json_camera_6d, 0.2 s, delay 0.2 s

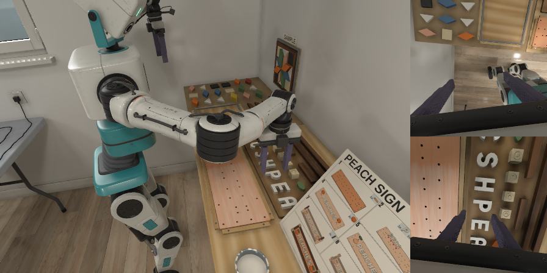R 243 111 821, 7 83 56, 99 -11 3, 66. L -218 -404 1177, 8 82 56, 37 50 -78, 128. Base. Camera 635, -8 -82 -56
{"right": {"position": [0.243, 0.111, 0.821], "rotation": [-0.090, -0.554, 0.828, 0.993, -0.111, 0.033], "gripper": 0.066}, "left": {"position": [-0.218, -0.404, 1.177], "rotation": [0.925, -0.273, 0.264, 0.371, 0.499, -0.784], "gripper": 0.128}, "base": [0.000, 0.000, 0.000]}

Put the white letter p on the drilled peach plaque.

{"right": {"position": [0.242, 0.112, 0.820], "rotation": [-0.090, -0.555, 0.827, 0.993, -0.113, 0.032], "gripper": 0.066}, "left": {"position": [-0.217, -0.404, 1.177], "rotation": [0.925, -0.271, 0.265, 0.371, 0.500, -0.782], "gripper": 0.128}, "base": [0.000, 0.000, 0.051]}
